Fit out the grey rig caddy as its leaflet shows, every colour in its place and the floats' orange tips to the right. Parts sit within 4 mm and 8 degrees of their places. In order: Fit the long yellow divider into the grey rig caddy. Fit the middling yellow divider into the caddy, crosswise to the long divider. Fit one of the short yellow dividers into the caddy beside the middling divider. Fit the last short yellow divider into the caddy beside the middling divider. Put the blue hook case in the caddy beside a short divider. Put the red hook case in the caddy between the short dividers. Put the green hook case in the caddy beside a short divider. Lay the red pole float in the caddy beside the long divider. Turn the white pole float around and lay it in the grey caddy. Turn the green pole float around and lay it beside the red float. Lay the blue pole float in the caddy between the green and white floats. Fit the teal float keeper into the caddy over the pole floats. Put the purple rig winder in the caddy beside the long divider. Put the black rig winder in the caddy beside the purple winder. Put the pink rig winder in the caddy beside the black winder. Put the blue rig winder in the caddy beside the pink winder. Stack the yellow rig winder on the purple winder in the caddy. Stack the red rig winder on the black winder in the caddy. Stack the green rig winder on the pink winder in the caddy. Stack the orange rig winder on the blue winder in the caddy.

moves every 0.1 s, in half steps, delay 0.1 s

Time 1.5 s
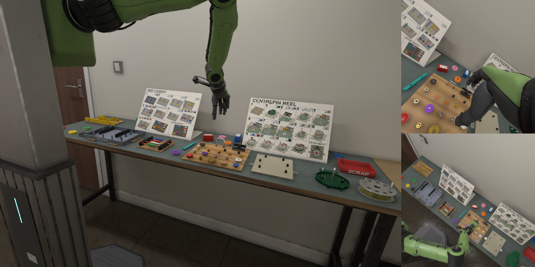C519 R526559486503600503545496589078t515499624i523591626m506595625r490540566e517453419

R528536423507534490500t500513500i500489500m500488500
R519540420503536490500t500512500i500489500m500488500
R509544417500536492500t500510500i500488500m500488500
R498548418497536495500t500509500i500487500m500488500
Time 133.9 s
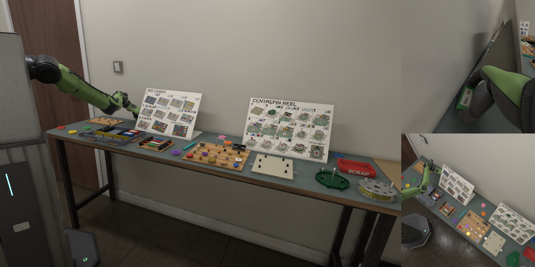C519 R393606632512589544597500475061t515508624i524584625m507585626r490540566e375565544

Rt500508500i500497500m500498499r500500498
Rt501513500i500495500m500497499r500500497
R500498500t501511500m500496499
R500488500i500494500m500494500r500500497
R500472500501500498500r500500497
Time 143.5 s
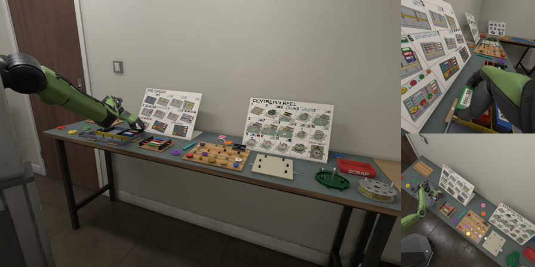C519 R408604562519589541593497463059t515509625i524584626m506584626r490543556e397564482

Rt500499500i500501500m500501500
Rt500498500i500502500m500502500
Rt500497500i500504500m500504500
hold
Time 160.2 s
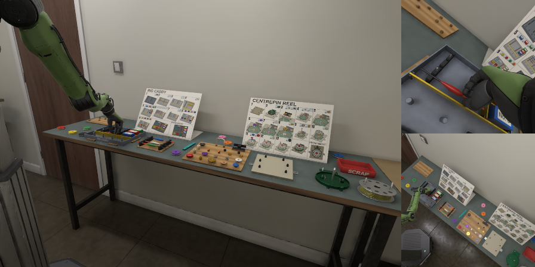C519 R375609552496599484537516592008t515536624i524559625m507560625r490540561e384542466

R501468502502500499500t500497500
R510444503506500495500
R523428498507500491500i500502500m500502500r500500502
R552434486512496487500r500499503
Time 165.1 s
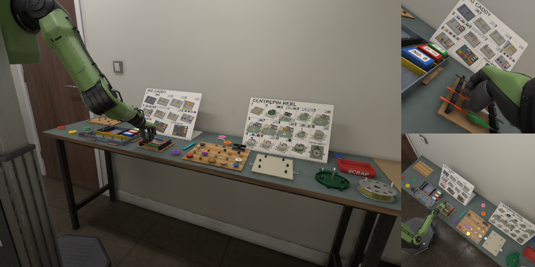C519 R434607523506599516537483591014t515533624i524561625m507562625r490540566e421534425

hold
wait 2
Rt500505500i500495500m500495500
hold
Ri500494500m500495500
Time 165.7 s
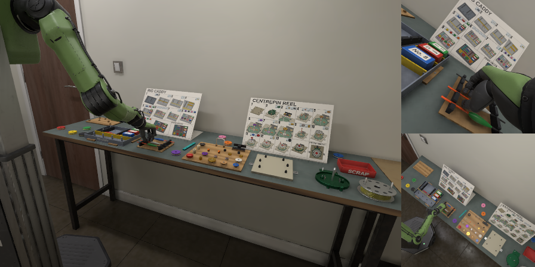C519 R434608523506599516537483591012t515533624i524560626m507561625r490540566e421535426

Rt500504500i500494500m500495500
Rt500504500i500494500m500495500
Rt500502500i499496500m500495500
Rt500504498i499497498m499499498r500500499
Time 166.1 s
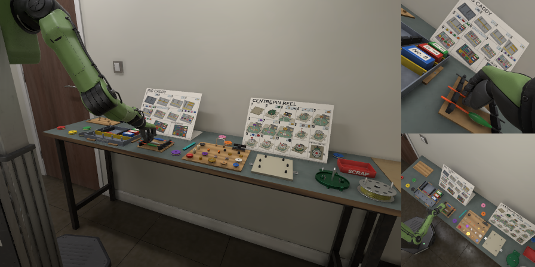C519 R434608523506599516537483591001t515538625i525554626m507554626r490540566e421535425

Rt500505498m499499498r500500497
R501494498
R500482500i499498499r500500497
R505468497497496495500r500500497
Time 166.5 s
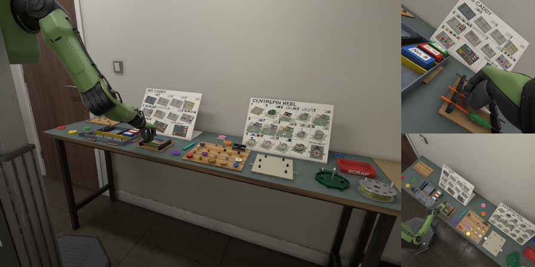C519 R434608523506599516537483591001t515538624i524554625m506554625r490540564e421534425

R510456493494490486500
R515452492490484478500
R512456493487480473500r500501499
R511464497485478471500
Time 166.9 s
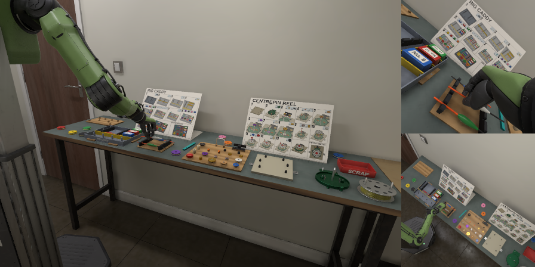C519 R436600522513598512530484594001t515538624i524554625m506554625r490540561e427529424

R510472501484478470500
R509476505484480470500
R509478507483480472500
R510482509483480472500
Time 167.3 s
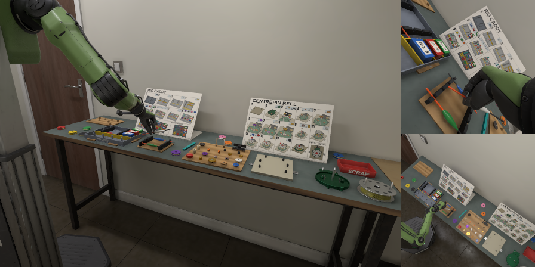C519 R439593521532595505513491599001t515538624i524554625m506554625r490541560e430527425

R510484507481480472500
R508486509481480472500
R507486510479480473500
R507488510478480475500
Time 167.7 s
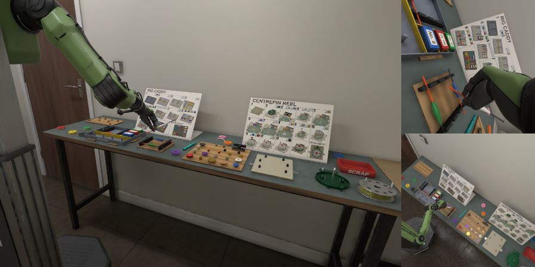C519 R442590523550587499498502600001t515538624i524554625m506554625r490541560e429529428

R505488512478478475500
R504490514478478477500
R502492513475478478500
R500492515475478478500
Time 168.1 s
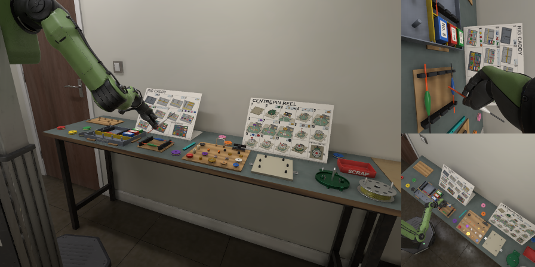C519 R444587525565576495485519597001t515538624i524554625m506554625r490541560e426533433

R498492516474476480500
R495494517474476482500
R493496519473476484500
R492494521475474485500
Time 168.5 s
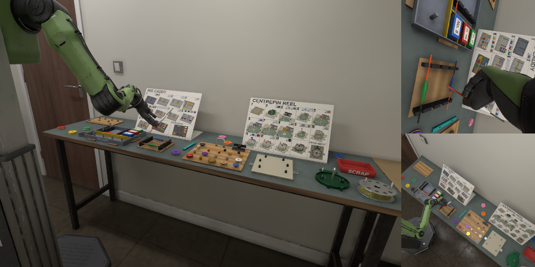C519 R444585528576565494474539588001t515538624i524554625m506554625r490541560e421538439

R490496522475474487500
R485496523474474488500
R482496526474472490500
R482498528474470490500
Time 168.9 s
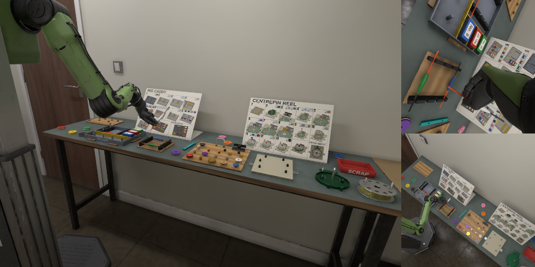C519 R442584532582556497464557574001t515538624i524554625m506554625r490541560e415542446

R480500527475470493500
R477498529477470493500
R475498530476470495500
R472498532476468495500
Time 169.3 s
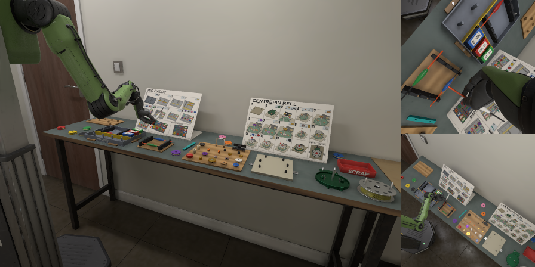C519 R438583538585552506454570554001t515538624i524554625m506554625r490541560e409545454

R470500533478468498500
R468500532480468498500
R465500534479466500500
R463500533479466500500
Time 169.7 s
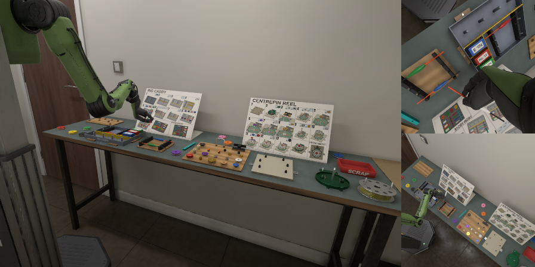C519 R432583545584552517446578531001t515538624i524554625m506554625r490541560e403547462

R463500535481466501500
R461500535483466501500
R460500536483464501500
R458500536483464501500
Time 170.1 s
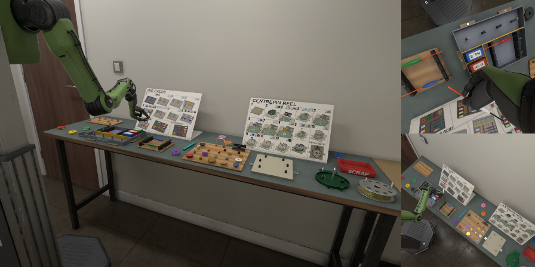C519 R424583553578555529441581506001t515538624i524554625m506554625r490541560e397548471

R457500535484464504500
R455500535484464504500
R453502534484464504500
R451502532486464504500
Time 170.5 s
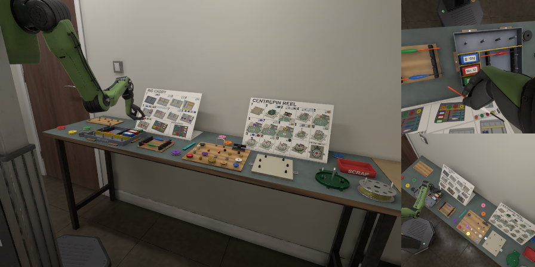C519 R415584561568560541442579481001t515538624i524554625m506554625r490541560e391547479

R451504532486464504500
R449504531486464504500
R447506531488464505500
R449508527488464505500
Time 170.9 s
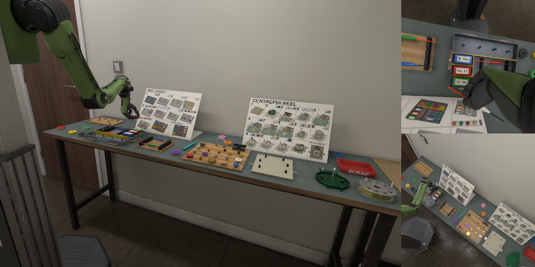C519 R405585567554567551447574459001t515538624i524554625m506554625r490541560e385545486

R447510524488464507500
R446516522486464506500
R444524519485464508500
R447536510483466508500
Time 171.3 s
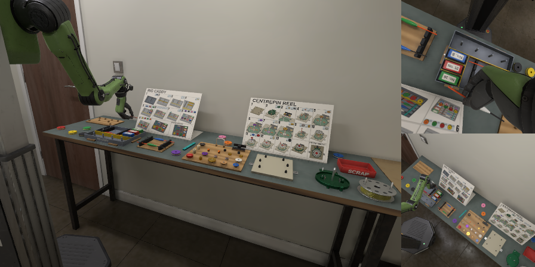C519 R394587573537574556457567440001t515538624i524554625m506554625r490541560e379542493

R452552499481468507500
R463558490484476506500t500505498m500499500
R478552483486488504500
R491534487491496502500
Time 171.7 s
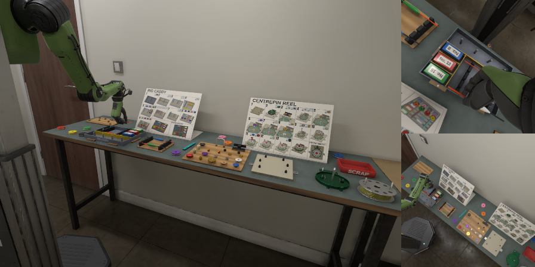C519 R384597573521582553469557424001t515538624i524554625m506555625r490541560e375540497

R496516493
hold
hold
R500498500
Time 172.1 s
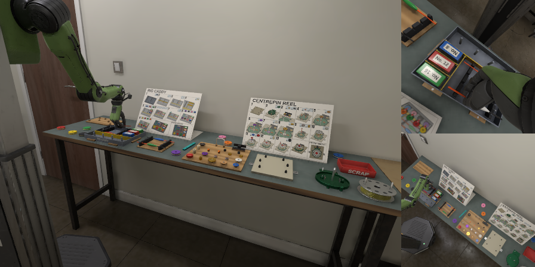C519 R383602571520584550470554421001t514539624i524554625m506555626r490541560e374539498

hold
hold
R500494500504500499500
R500488500511500499500
R502488499519500499500
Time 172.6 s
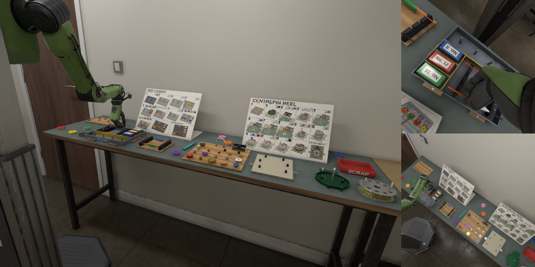C519 R383601571520583552470555422001t514539624i524554625m506555626r490541560e374540497

R503496497523502498500
R503508497521502498500
R501516496517502499500
R501514498
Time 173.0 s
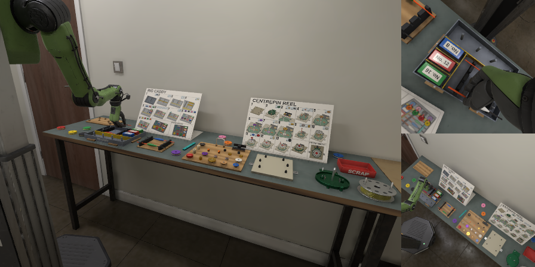C519 R383601571521575563469566432001t514539624i524554625m506555626r490541560e374544490

Rt501504499m500497498
hold
hold
R500510500502500499500
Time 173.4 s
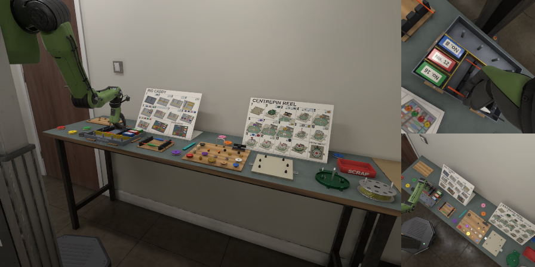C519 R383602571521573565469568433001t515538624i524554625m506554625r490541560e374545487

R500522500504500499500
R501524498504500499500
R500518500m500499500
R498516499
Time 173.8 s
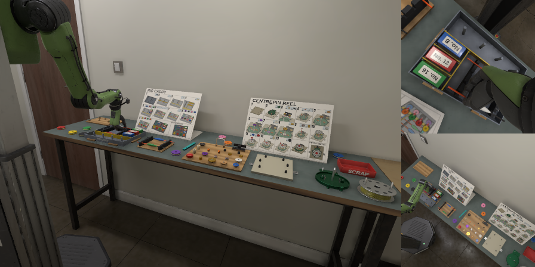C519 R383605571521572567469570435001t515538624i524554625m506554625r490541560e374546486

R498514499
R500512500i500499500
R500512500t501504499m500498499
hold
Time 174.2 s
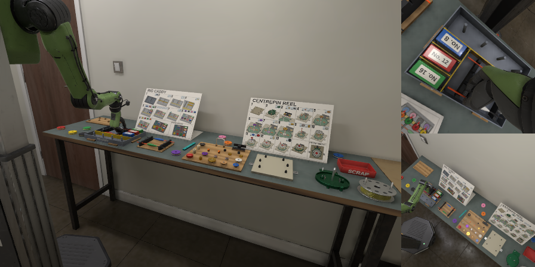C519 R383608571521571567469570435001t515538624i524553625m506555625r490541560e374546486

hold
Rt501505499
hold
Rt501504499
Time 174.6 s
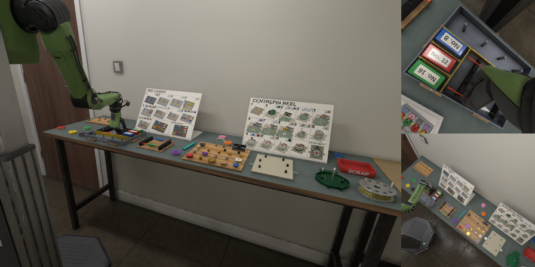C519 R383609571521572566469570435001t515538624i524553626m506555625r490541560e374545487

Rt500501500m500499500
Rt500499500i500501500m500501500
Rt500498500i500502500m500502500
Rt500497500i500504500m500504500
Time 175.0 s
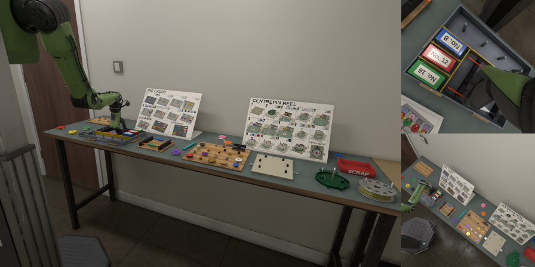C519 R383609571522572566469570435002t515537624i524553625m506555625r490541560e374545487

Rt500497500i500505500
hold
Ri501505501m500502500
R501502496t500498500i501504501
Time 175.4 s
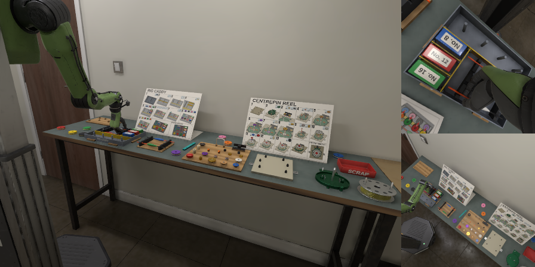C519 R383609571522572566469570435006t514535624i523556625m506557625r490541560e374545487

R498492491m500503501
R496480484498500501500m500504501
R497460482498506501500t500501500m500502501
R499448487499512502500t501500500i501505500m500502500r500500501
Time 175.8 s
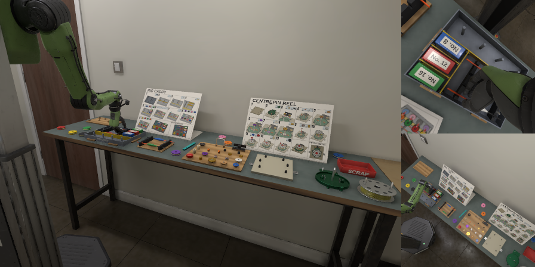C519 R383606569521572566469569434011t514533624i524559626m506561626r490541560e374546485

R503458488499524504500t501499500i500504500m500501500r500499503
R504474487499532504500i500502499r500499504
R504486485499538504500t500499500i499499500r500500504
R506490481499538504500r500500503
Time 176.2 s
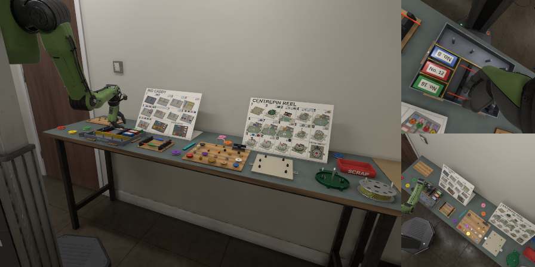C519 R384598566531573560456567441014t515533624i524563625m506562626r490540564e373547484

R504492480498538506500i500499500
R502494480498538506500
R502496480498540506500
R502496480499540504500
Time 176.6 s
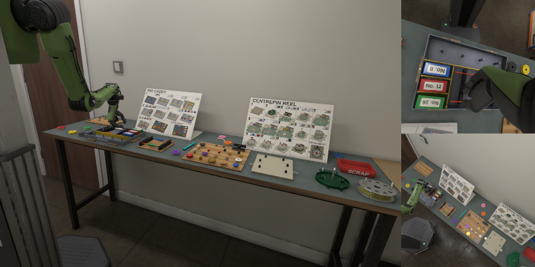C519 R385597562544575549439565455013t515533624i524561625m506562626r490540566e373548482

R502496480497538503500
R500496479497538503500
R500496479499538504500
R500498479499538504500
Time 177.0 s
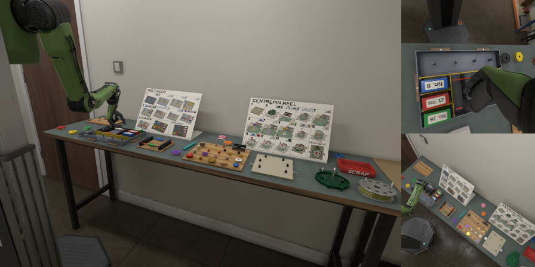C519 R386596557553577535427562473013t515533624i524561625m506562626r490540566e373548480

R498498479499538504500
R498498479497538503500
R498498479497538503500
R497496480499540504500
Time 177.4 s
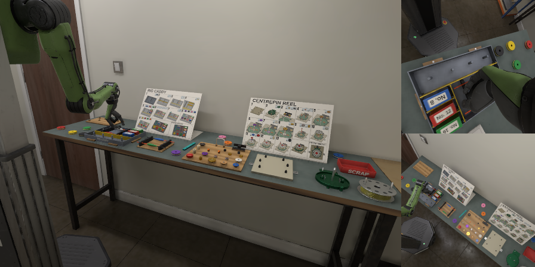C519 R385596552558579519420560493013t515533624i524561625m506562626r490540566e373549478

R495498480499540504500
R493498479499538504500
R493498479499538504500
R495498482499538504500
